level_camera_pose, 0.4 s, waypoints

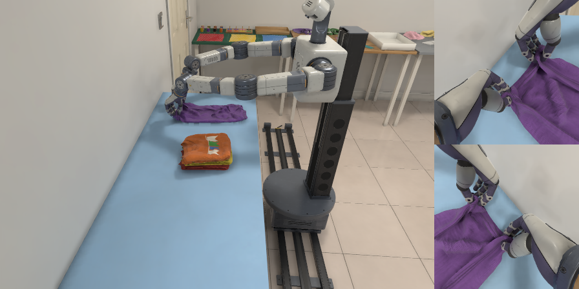R -196 766 1611, 16 98 -9, -93 12 -35, 3, tips 16 40 122, 21 57 124, 4 60 125, -12 55 122, -27 57 110. L -205 767 1479, 17 98 7, 89 -12 -45, 1, tips 15 -42 123, 21 -58 125, 4 -57 124, -12 -53 121, -28 -55 109. Base. Camera 816, 0 55 84, 100 -1 0
R451692653516598491407512465003t500500500i500500500m500500500r500500500l500500500 L449692620517598507589488455001t500500500i500500500m500500500r500500500l500500500 B500500500

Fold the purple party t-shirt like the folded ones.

R451691653516598491407512465000t500502500i500498500m500498499r500498500l500498500 L449692620517598507589488455000t500498500i500504499m500501500r500502500l500502500
